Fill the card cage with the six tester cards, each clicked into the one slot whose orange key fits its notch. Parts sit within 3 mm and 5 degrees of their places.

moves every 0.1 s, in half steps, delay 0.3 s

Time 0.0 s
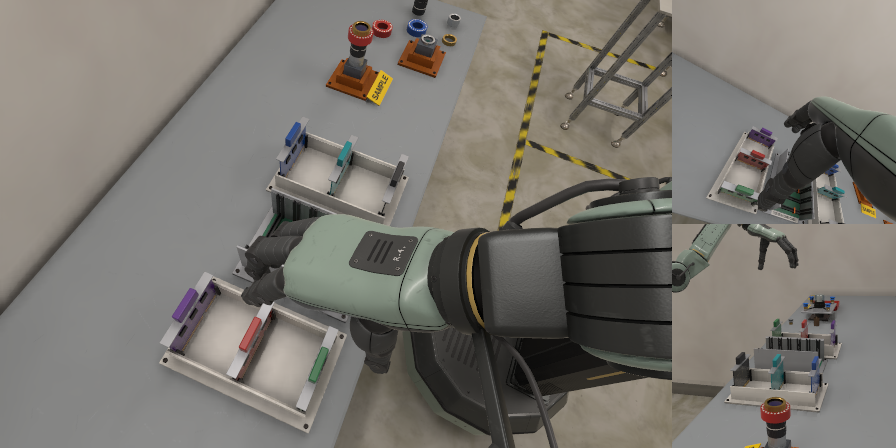C561 R505594272488599496413491548115t519487648i527625649m505626650r484626645e596596297

hold
R500504500
R500516500e500516500
R500532500e500534500
R500546500e502544500
R500550500e504546502
R500546500e504544502
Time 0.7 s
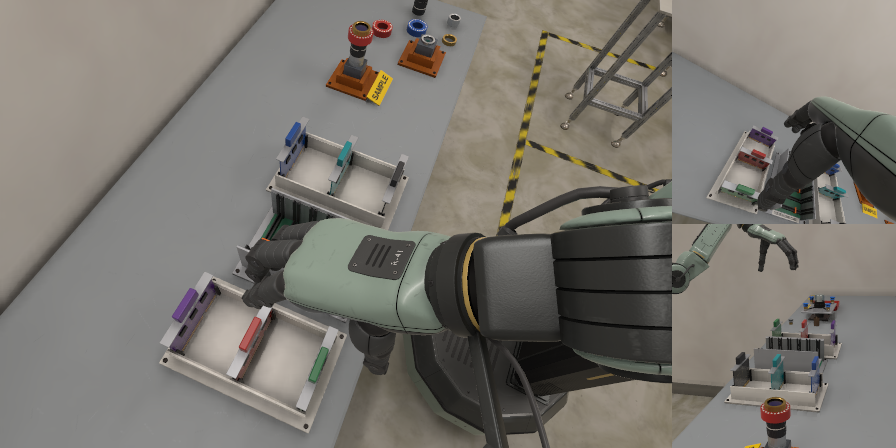C561 R505597272488599496413491548115t519487648i527625649m505626650r484626645e597597297

R500540500e500540500
R500538500e500540500
R500538502e500540500
R500540502e500540500
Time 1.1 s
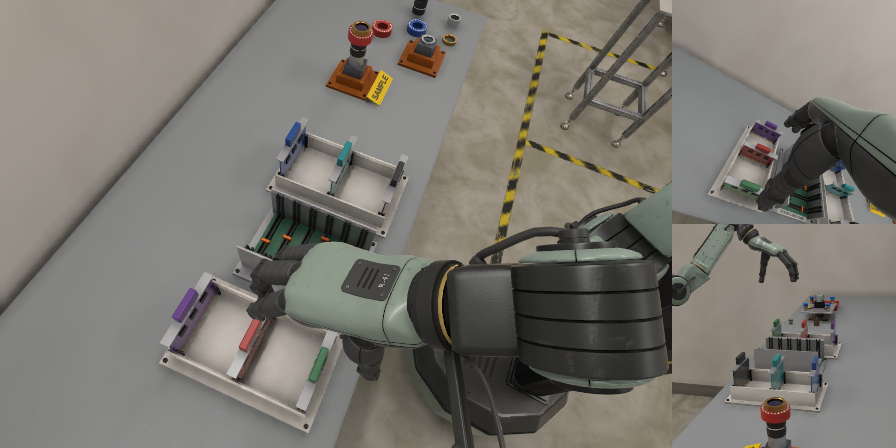C561 R505608272488599496413491548115t519487648i527625649m505626650r484626645e597609298

R500538500e500540500
R500528500e496536496
R500512500e494522496
hold
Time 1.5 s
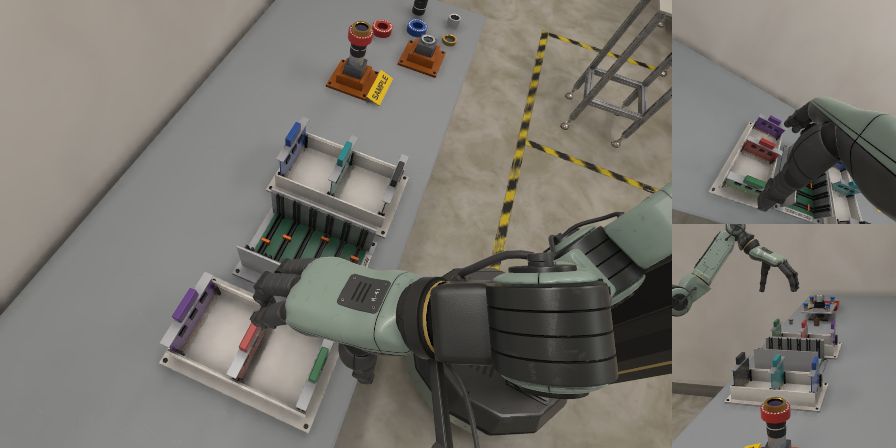C561 R504617272488599496413491548115t519487648i527625649m505626650r484626645e597618298

R502500500
hold
hold
R506498518504498504500t500501500i500499500m500499500r500499500
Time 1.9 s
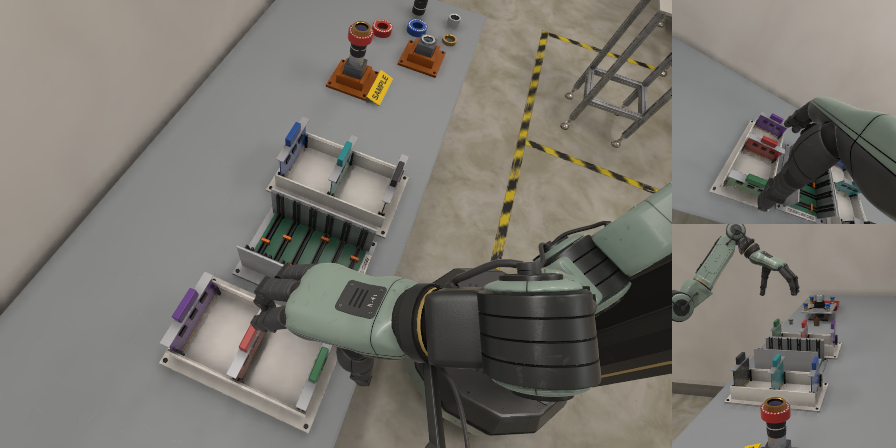C561 R504619272488599496413491548115t519487648i527625649m505626650r484626645e596621297

R512494538508498508500t500504501i500496501m500495500r500496500
R520490560510496514500t500507501i500493501m500492500r500492500
R528486576514494518500t500510501i500491500m500490500r500490500
R534484590518494520500t500511500i500490500m500490500r500489500
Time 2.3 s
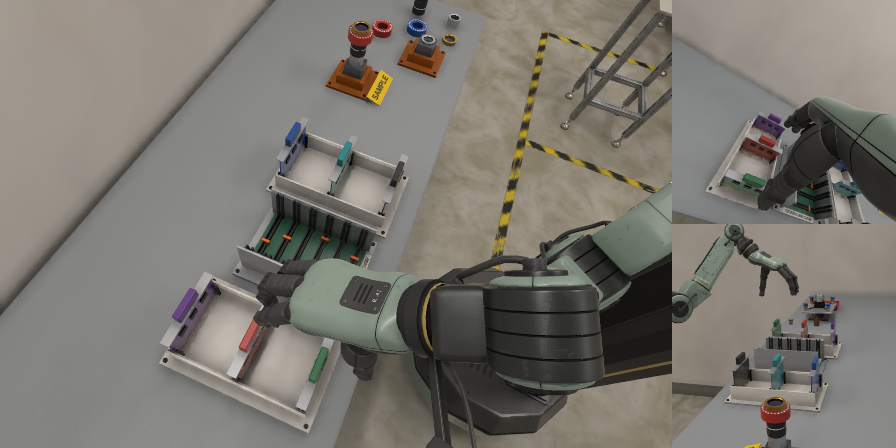C561 R505619275486599498413488547115t519488648i527624649m505625650r484625645e597622298

R534484596520494522500t500511500i500490500m500489500r500490500
R530486590518496520500t500510500i500490500m500489500r500490500
R526488574514496516500t500510500i500489500m500489500r500489500
R518492554510498510500t500511500i500489500m500489500r500489500
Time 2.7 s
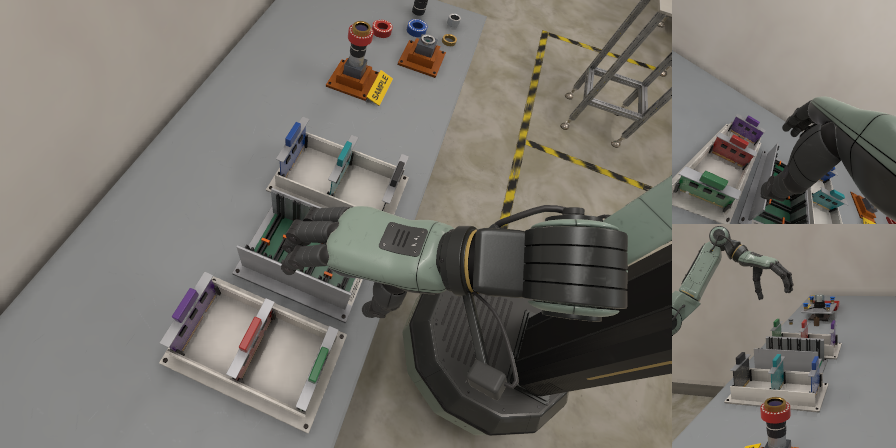C561 R512615296469595510414468540090t520502649i527611650m505611650r484611645e609633309

R510496536t500510500i500489500m500489500r500489500
R504498518t500510500i500489500m500489500r500489500
Rt500510500i500489500m500489500r500489500
Rt500509500i500490500m500489500r500489500
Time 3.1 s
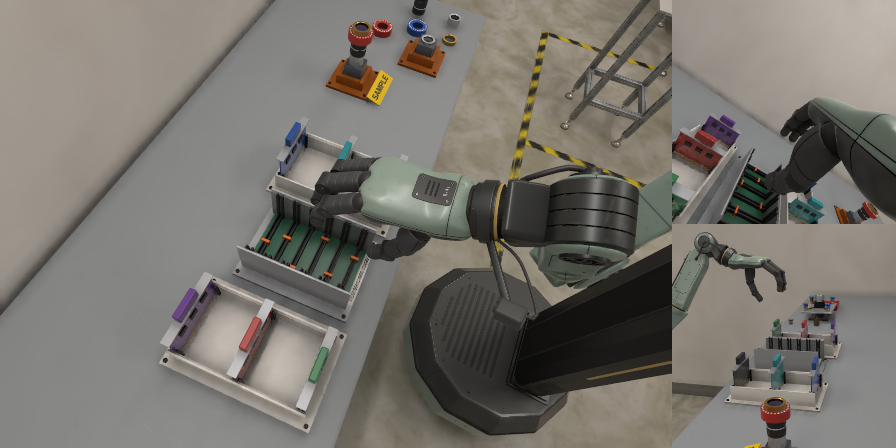C561 R516612309461591516416458536063t520515649i527597650m505597650r484598645e616638315

Rt500509500i500495500m500495500r500495500
Rt500503500i500496500m500496500r500496500
Rt500503500m500499500
Rt500502499i500497499m500498499r500499500
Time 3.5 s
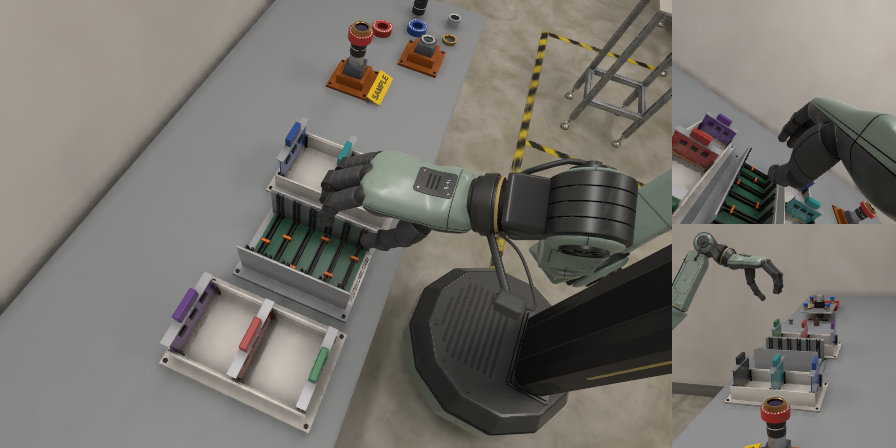C561 R516612309462591516416458536039t520526649i527584650m505584650r484585645e616638315

Rt500509498i500495499m500497499
Rt500501500i500501500m499500500
Rm500501501
R500500502
R500506518i500501500
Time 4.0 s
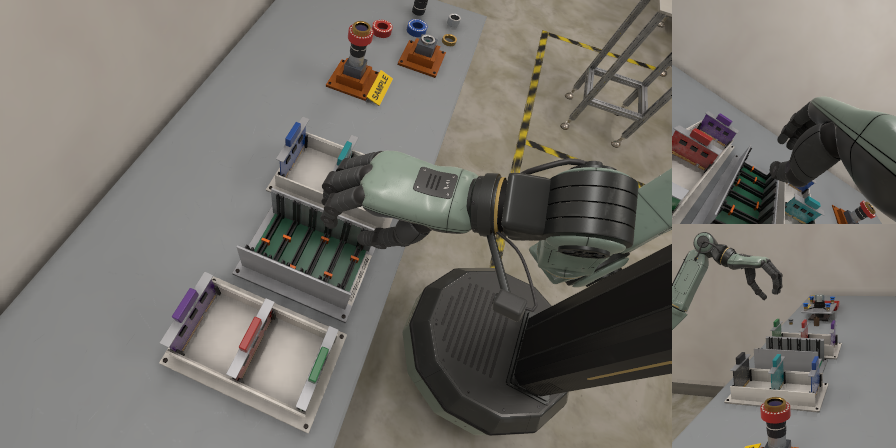C561 R516612309462591516416458536029t520533648i527580649m505581649r484583645e616638315

R502512538
R504518560
R504524576
R506530586
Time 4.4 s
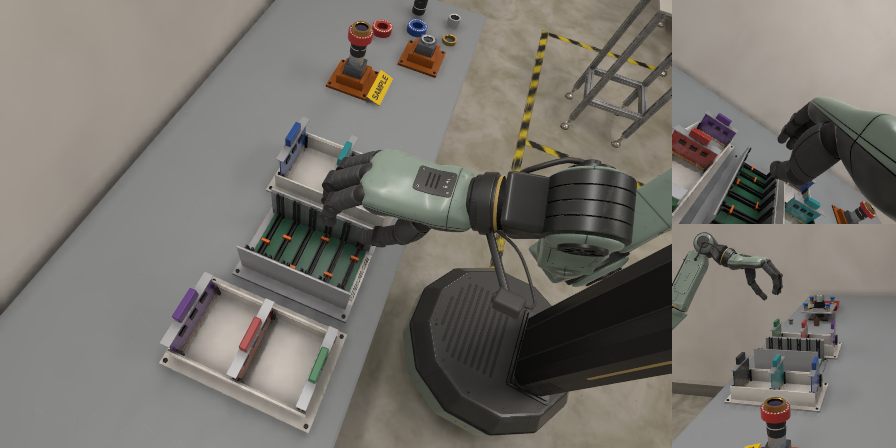C561 R516613312462591516416458536034t520530649i527583650m505583650r484583645e618639318

R506532590500500500500
R504534590
R504536592500500498500
R506536592
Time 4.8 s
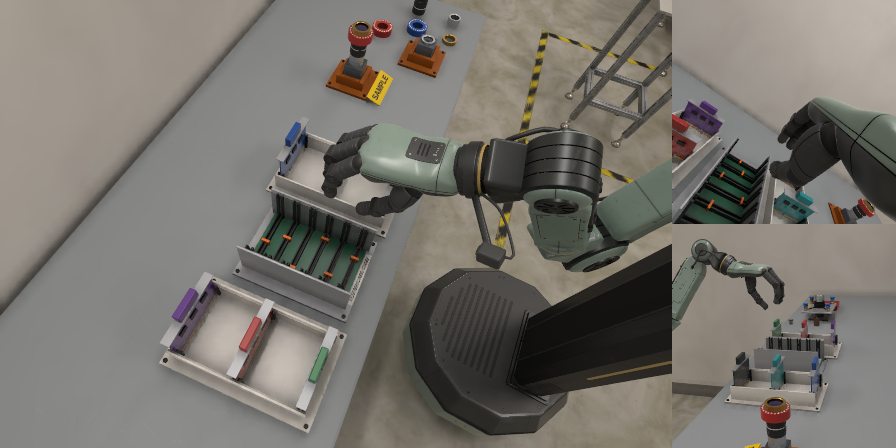C561 R517618326462591516416459536034t520530649i527583650m505583650r484583645e623641324

R506538590
R506542588
R504544584500500500500
R504544570
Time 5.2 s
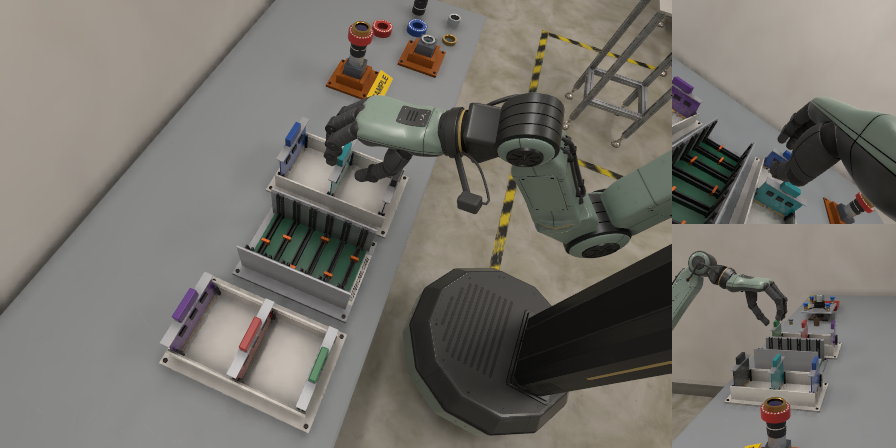C561 R518627349463592515415460535034t520530649i527583650m505583650r484583645e632644333

R502540552
R502532530
R502522514
R500512504
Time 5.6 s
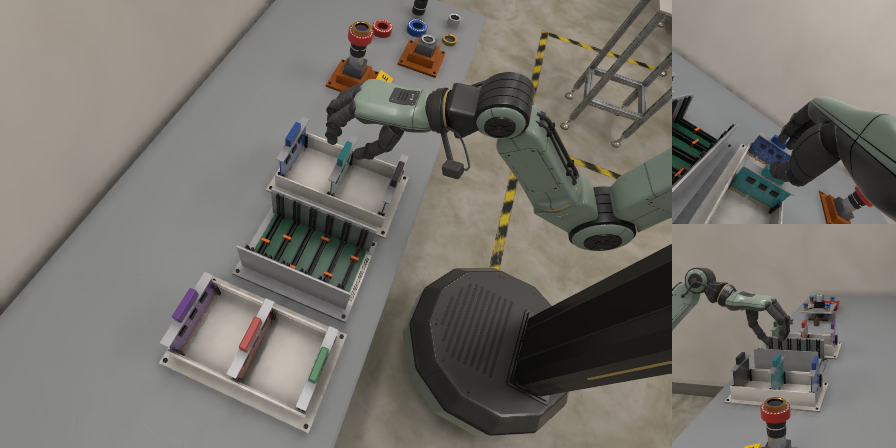C561 R519635365463592515415460535034t520530649i527583650m505583650r484583645e636645336

hold
R500500500
hold
hold
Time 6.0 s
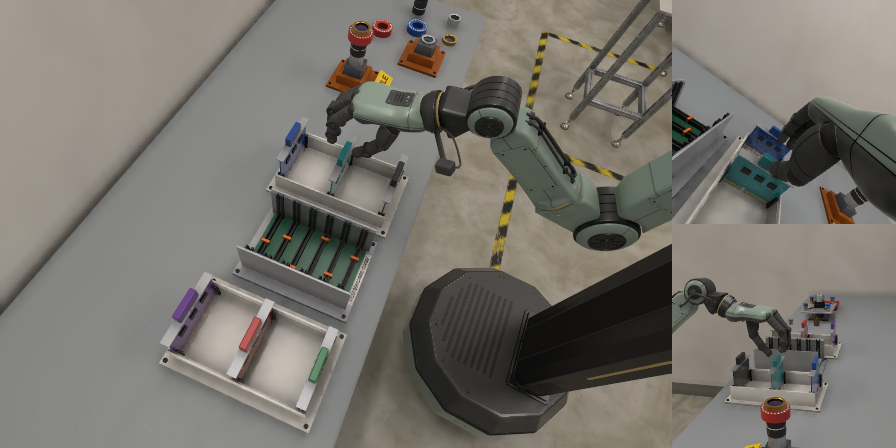C561 R519641369463592515415460535034t520530649i527583650m505583650r484583645e639646336

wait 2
R502516500500500498500t500504500i500497500m500496500r500496500
R502530502t500505500i500496500m500494500r500495500
R502530502t500505500i500496500r500495500
R500522500t500504500i500496500m500494500r500495500
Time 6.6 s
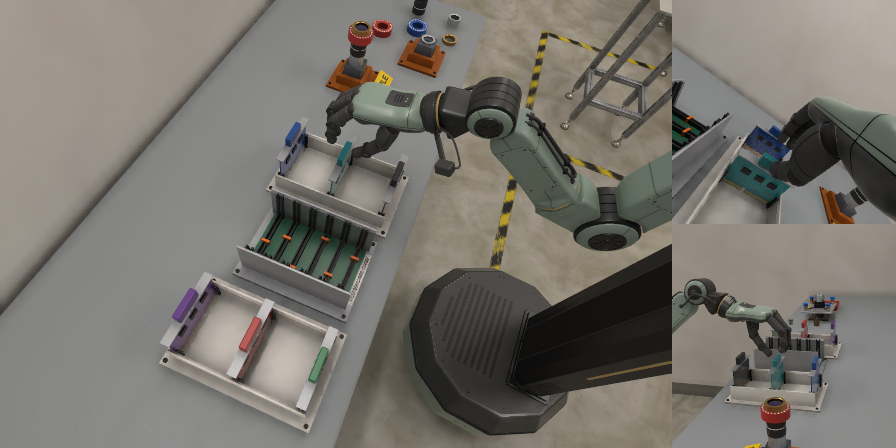C561 R519642369464592515415461535033t520530649i527582650m505582650r484583645e639646336

R500514500t500504500i500496500m500494500r500495500
R500508500t500504500i500496500m500494500r500495500
Rt500504500i500495500m500494500r500495500
Rt500504500i500495500m500494500r500495500
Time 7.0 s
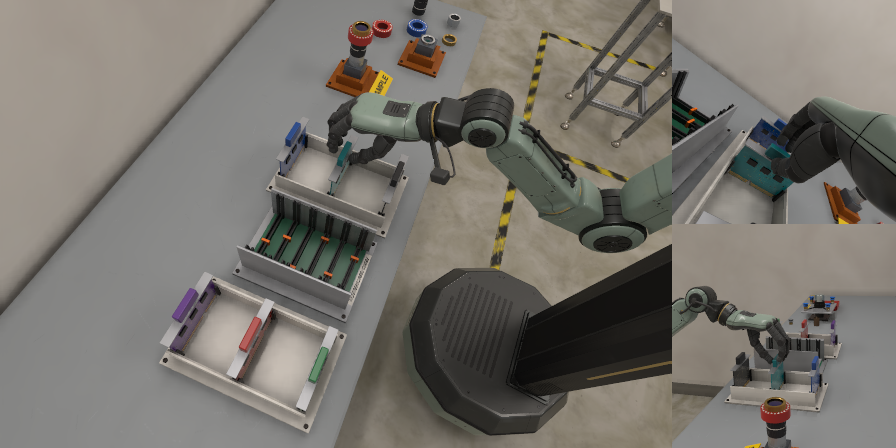C561 R520647369464592515415461535020t520536649i527577650m505574650r484576646e642646335

Rt500504500i500495500m500494499r500495500
Rt500499500i500495500m500500499r500495500
Ri500495500m500500499r500495500
Rt500502499i500499500m500498499r500495500
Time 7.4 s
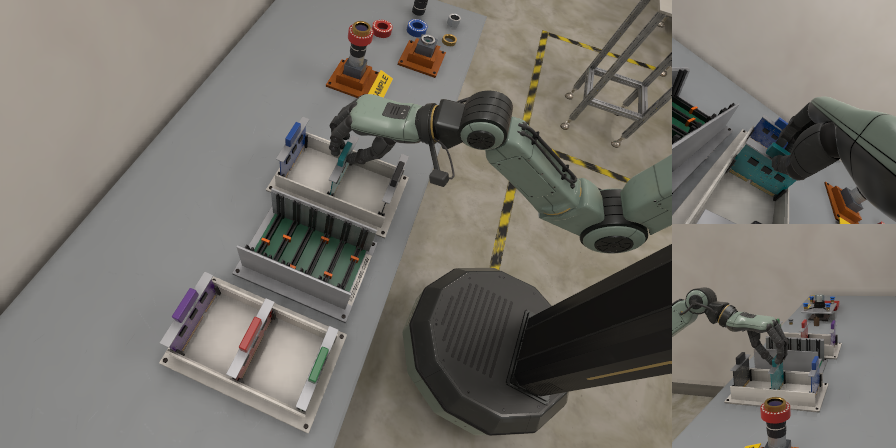C561 R520648369464592515415461535011t520539649i527571650m505569651r484570646e642646335

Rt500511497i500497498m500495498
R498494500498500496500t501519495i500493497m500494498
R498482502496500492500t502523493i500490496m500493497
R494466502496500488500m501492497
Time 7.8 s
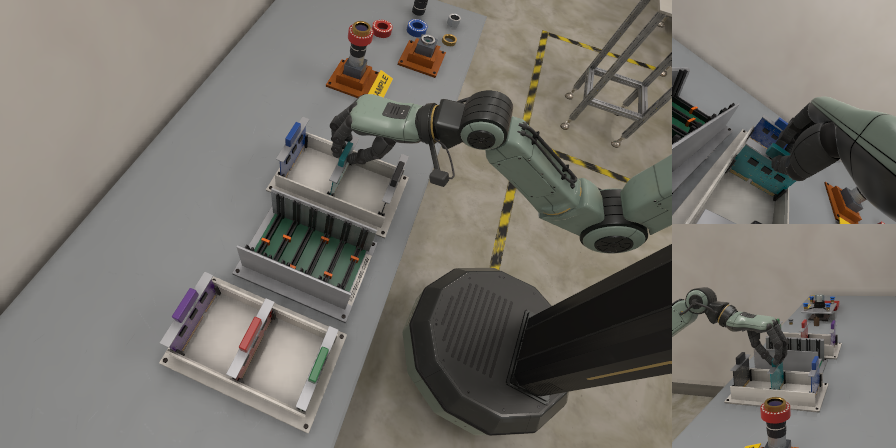C561 R520648369464592515415461535010t520539649i527569650m505568650r484564646e642646335

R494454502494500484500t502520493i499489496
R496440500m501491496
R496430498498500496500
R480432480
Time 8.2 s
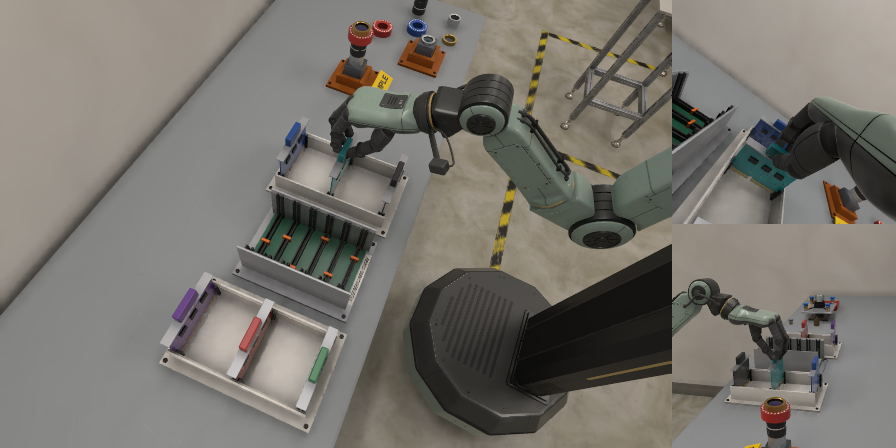C561 R519643369471595513412468536007t520543648i528569650m505569651r484563646e636645337

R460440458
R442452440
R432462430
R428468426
